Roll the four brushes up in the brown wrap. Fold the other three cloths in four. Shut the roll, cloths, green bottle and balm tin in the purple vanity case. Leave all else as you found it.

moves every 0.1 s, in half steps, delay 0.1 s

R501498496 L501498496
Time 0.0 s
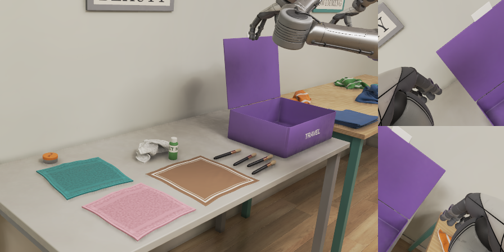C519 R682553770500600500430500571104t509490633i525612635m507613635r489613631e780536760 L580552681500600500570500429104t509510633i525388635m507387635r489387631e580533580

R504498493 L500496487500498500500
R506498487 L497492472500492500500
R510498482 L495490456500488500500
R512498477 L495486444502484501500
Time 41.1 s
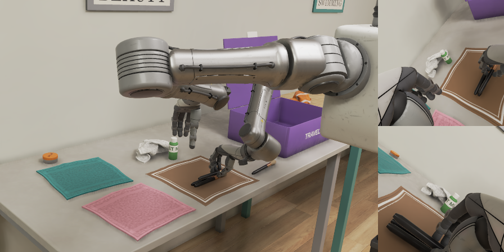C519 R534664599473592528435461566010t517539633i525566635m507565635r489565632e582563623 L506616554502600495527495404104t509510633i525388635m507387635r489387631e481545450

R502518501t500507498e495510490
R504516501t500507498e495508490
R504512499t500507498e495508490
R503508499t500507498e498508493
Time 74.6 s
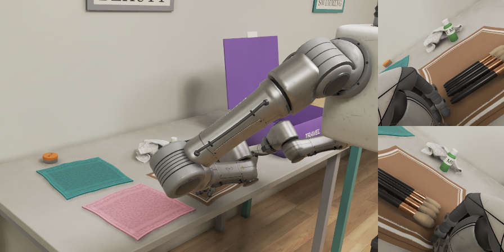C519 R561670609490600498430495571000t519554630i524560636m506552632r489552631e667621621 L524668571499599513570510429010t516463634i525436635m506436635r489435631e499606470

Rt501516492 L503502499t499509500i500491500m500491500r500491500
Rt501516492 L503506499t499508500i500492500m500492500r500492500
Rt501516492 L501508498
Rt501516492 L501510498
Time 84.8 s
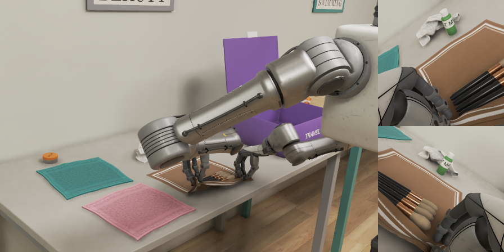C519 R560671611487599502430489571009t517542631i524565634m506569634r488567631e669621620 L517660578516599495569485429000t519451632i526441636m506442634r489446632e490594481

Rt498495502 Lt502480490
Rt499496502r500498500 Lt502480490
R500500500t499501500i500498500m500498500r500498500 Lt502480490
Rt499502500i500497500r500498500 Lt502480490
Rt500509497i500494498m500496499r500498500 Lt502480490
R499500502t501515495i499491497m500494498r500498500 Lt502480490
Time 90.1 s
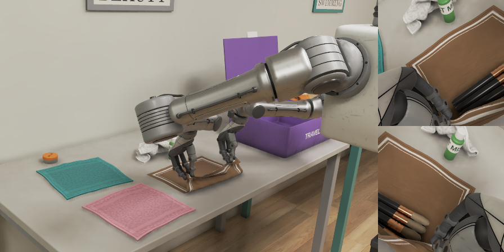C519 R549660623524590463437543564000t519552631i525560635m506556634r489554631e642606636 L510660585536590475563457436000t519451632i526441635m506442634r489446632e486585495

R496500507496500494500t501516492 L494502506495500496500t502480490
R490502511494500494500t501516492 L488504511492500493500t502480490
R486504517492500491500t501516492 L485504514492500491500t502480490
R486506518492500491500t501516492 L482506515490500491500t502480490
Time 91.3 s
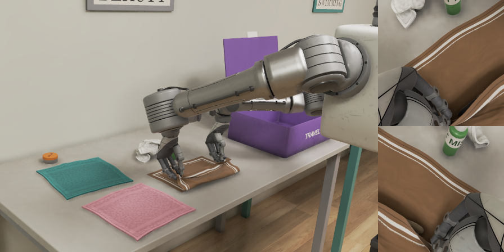C519 R540664632538578450445562556000t519552631i525560635m506556634r489554631e624600635 L501665594549578462555438444000t519451632i526441635m506442634r489446632e490583511

R485510514497500497500t501516492 L487508515497500497500t502480490
R487508513499500497500t501516492 L490506511497500497500t502480490
R492506510t501516492 L491506508t502480490
R497502503500500500500t501516492 L497504503t502480490
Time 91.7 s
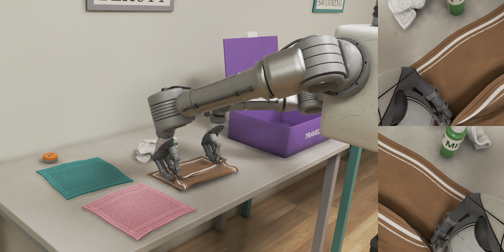C519 R537666635539576449446564555000t519552631i525560635m506556634r489554631e619598633 L498667596551576460553436445000t519451632i526441635m506442634r489446632e493584516

Rt501516492 L500500500t502480490
Rt501516492 Lt502480490
Rt501516492 Lt502480490
Rt501516492 Lt502480490
Rt501516492 Lt502480490
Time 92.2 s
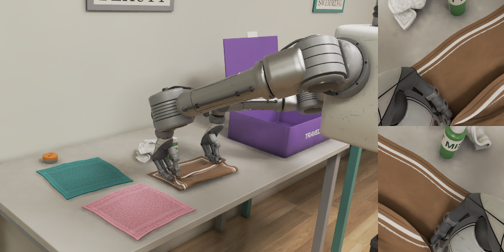C519 R537666635539576449446564555000t519552631i525560635m506556634r489554631e619598633 L498667597551576460554436445000t519451632i526441635m506442634r489446632e493584517

Rt500513494i498485494m500496498r500501500 Lt501484492i497514494m500505498r500499500
R502498501t499502499i499492497m499500500r500504500 Lt500495498i498507497m500502500r500496500
Rt498490503i500501500m500505502r500508500 L501498498t498507502i499499500m501497501r500492500
R500498500t498489504i499501500m500504502r500506500 L500496500t498508503m501498501r500495500
R500496500t498488503i500504500m501507501r500507500 L499496502t498512502i499495500m501494501r500494500
R500496500t499496501i500501500m500502500r500501500 L499496502t499505501i500499500m500499500r500499500
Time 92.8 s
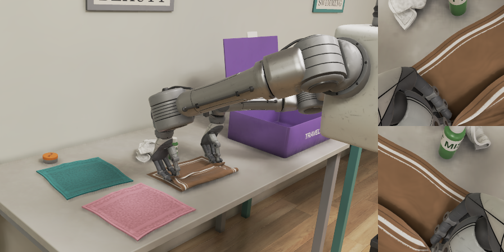C519 R536667636539576449446564555001t517543634i525560635m506560635r489561631e619598633 L498667597551576460554436445001t517457634i525440635m507440635r489440631e493584517

R500496500t499496500i500504500m500504500r500504500 L499494502t499504500i500497500m500497500r500496500
R500496500t500499500i500501500m500501500r500501500 L497494501t500500499i500499500m499500500r500499500
R499494502t499496500i500504500m500504500r500504500 L497494503t499503500i500496500m500496500r500496500
R497494501t500499500i500501500m500501500r500501500 L497494503t500501500i500499500m500499500r500499500
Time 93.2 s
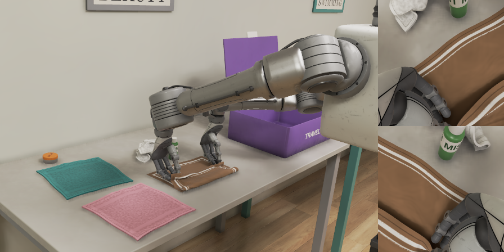C519 R536666636539576449446564555009t516538634i525563635m506563635r489564631e618598633 L497666597551576460554436445009t516462634i525437635m506437635r489436631e493583518

R497494501t499496500i500503500m500503500r500503500 L497492503t499504500i500497500m500496500r500496500
R497494501t500499500i500501500m500501500r500501500 L497492503t500501500i500499500m500499500r500499500
R496488505t499496500i500504500m500504500r500504500 L494488506t499504500i500496500m500496500r500496500e503488516
R493484508501500503500t500499500i500501500m500501500r500501500 L492484510501500503500t500501500i500499500m500499500r500499500
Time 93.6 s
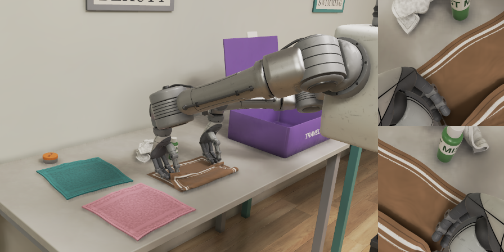C519 R535665637539576449446564554015t516535634i525566635m506566635r489567631e617597633 L496665599551576460554436445015t516465634i525434635m506434635r489433631e493582519

R490480511503500503500t499496500i500503500m500503500r500503500 L490480511503500503500t499504500i500496500m500496500r500496500
R488480511505500504500t500499500i500501500m500501500r500501500 L489480509503500503500t500501500i500499500m500499500r500499500
R488480511t499496500i500504500m500504500r500504500 L489480509503500503500t499504500i500496500m500496500r500496500
R491482508503500503500t499494500i500506500m500506500r500506500 L491482508503500503500t499506500i500494500m500494500r500494500
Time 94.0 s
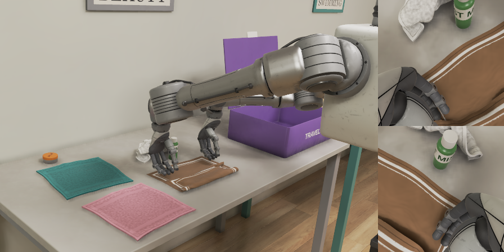C519 R532662640538578451445562556021t515532634i525569635m506569635r488570631e615595634 L493661601549578461555438444021t515468634i525431635m506431635r489430631e493580520

R496488505t499493500i500508500m500508500r500508500 L496488505t499507500i500492500m500493500r500493500
Lm500495500r500495500
hold
hold
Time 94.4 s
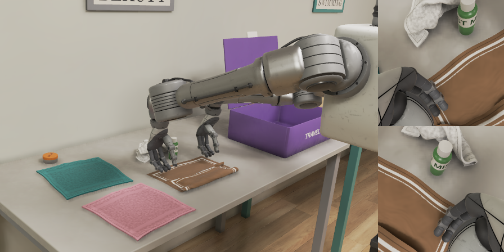C519 R531660641537579451444561556036t514525634i525577635m507577635r488578631e615594634 L492660602548579462555439443036t514475634i525423635m506423635r489423631e492579520

hold
hold
R501490496503502503500t500498500i500501500m500501500r500501500 L503490497503498503500t500502500i500499500m500498500r500498500
R502482494504502508500t500499500 L507482498507498504500r500499500
R503476490505502510500t499496500i500503500m500503500r500503500 L509476497511498506500t499504500i500497500m500496500r500497500
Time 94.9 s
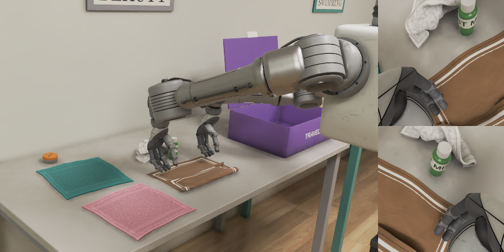C519 R531658641535581452443558558038t514524634i525578635m507578635r488579631e617594635 L493658602547581465557441442038t514476634i525422635m506422635r489421632e491579518

R502476486506502513500t500499500i500501500m500501500r500501500e521500513 L511476497513498506500t500501500i500499500m500499500r500499500
R501476485508502513500t499496500i500504500m500504500r500503500 L511476497514496509500t499504500i500496500m500496500r500496500
R501478484508502515500t500499500i500501500m500501500r500501500 L513476498514496509500t500501500i500499500m500499500r500499500
R501482484508504515500t499496500i500504500m500504500r500504500 L516482497515498507500t499504500i500496500m500496500r500496500
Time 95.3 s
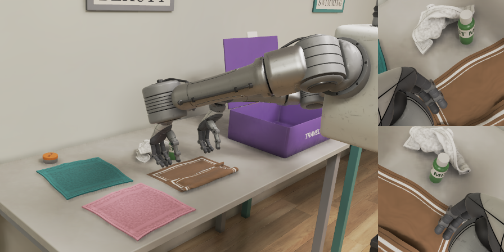C519 R531654638526586457439549562044t514521634i525581635m507581635r488581631e624595638 L495654603543586474561451438045t514480634i525419635m507418635r489418632e488578511

R504486482508504515500t500499500i500501500m500501500r500501500 L516488495516498507500t500501500i500499500m500499500r500499500
R506494477507502517500t499496500i500504500m500504500r500504500 L521494494516498507500t499504500i500496500m500496500r500496500
R507498473507502517500t500499500i500501500m500501500r500501500 L524498491518498508500t500501500i500499500m500499500r500499500
R509504467508502520500t499496499i500503500m500503500r500504500 L532502487520498509500t499504500i500496500m500496500r500496500e499520464
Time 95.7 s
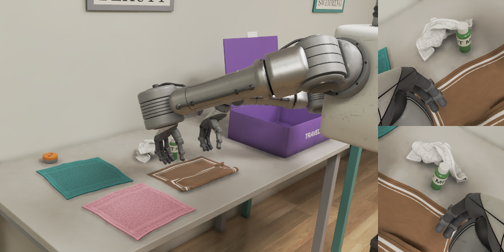C519 R531653633512592462435536567050t513518634i525584635m507585635r488585631e631600637 L499653602537592487565464433051t513482634i525416635m507415635r489415632e487581504

R510504461510502520500t500499499i500501500m500501500r500501500 L535506484520498511500t500501500i500499500m500499500r500499500
R514506458510502522500t499496500i500504500m500504500r500504500 L537506483520498511500t499504500i500496500m500497500r500496500
R516506459510502522500t500499500i500501500m500501500r500501500 L539508483522498509500t500501500i500499500m500499500r500499500
R515510461508502520500t499495500i500504500m500504500r500504500 L537508483520498509500t499504500i500496500m500496500r500496500
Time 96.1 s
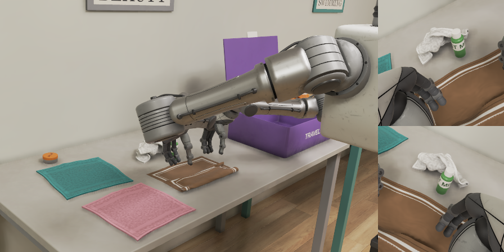C519 R532654626499595469431522569056t513515634i525587635m507587635r488588631e640607634 L505654600531595500568478430056t513485634i525413635m507413635r488412632e488587494

R514510464509502518500t500499500i500501500m500501500r500501500 L535510484518498508500t500501500i500499500m500499500r500499500
R512508470508500515500t499496500i500504500m500504500r500504500 L530508486515498507500t499504500i500496500m500496500r500496500
R509506478505500510500t499494500i500507500m500506500r500507500 L522508490511500504500t499507500i500494500m500494500r500494500
R504504487503500505500t499492500i500509500m500508500r500509500 L513504494506500502500t499509500i500492500m500492500r500492500
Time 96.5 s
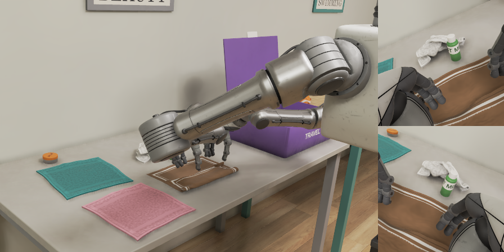C519 R534656620489596474430511571065t512511634i525591635m507591635r488592632e646613629 L511656597526596511570489429065t512489634i525409635m507408635r488408632e491594488

R502502494m500506500 Li500494500r500494500
hold
hold
R506516496506500506500t500499500m500501500 L505514497506500506500m500499500
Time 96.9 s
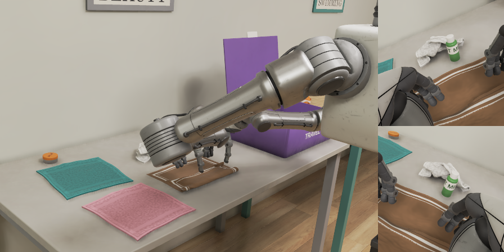C519 R534656619488596475430510571076t511505634i525598635m507597635r488598631e646614629 L511656597526596512570490429077t511496634i525403635m507403635r488402632e491595487

R508532494513500513500 L506532494513500513500
R509540492514500515500 L509542490514500515500e528542480
R506538494511500512500 L507540492513500513500
R504534495506500508500e512514483 L505534497
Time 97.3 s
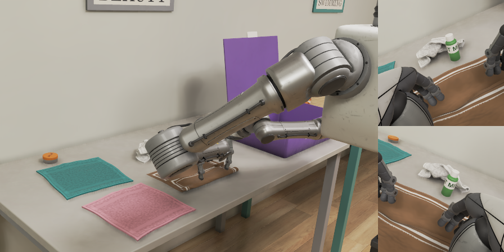C519 R535664619480596483430498571078t511504634i525598635m507598635r488598631e651620623 L512664596517596520570503429077t511496634i525403635m507402635r488402632e496603483

R503526499 L503526499
R502520501 L501520498
R503516499 L503516499
R501510498 L502510501
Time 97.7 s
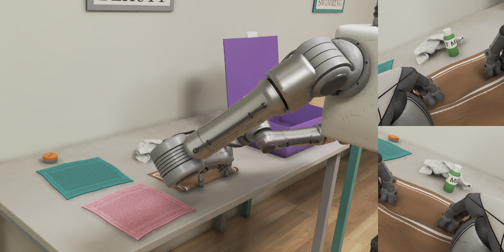C519 R535669619478596484430496571078t511504634i525598635m507598635r488598631e652621621 L512669596517596521570503429077t511496634i525403635m507402635r488402632e499606482

R503506499 L500506500
L501502498
hold
Lt500498500i500502500m500501500r500502500
Lt500494500i500504500m500503500r500506500
